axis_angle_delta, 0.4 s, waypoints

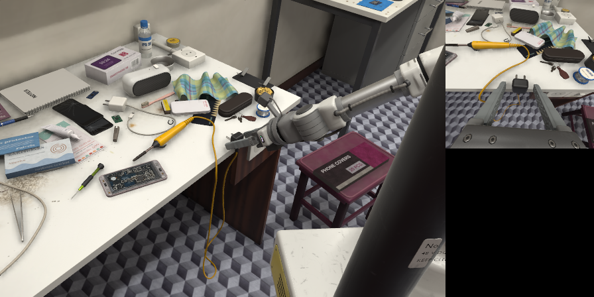R 554 140 785, 58 50 -65, 65 -76 0, 60. Camera -256 306 1427, 77 -12 -63, -10 -99 7

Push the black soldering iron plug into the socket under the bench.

position: 0.0 0.1 -0.1; rotation: -0.01 -0.01 -1.00 0.4; gripper: 2.0
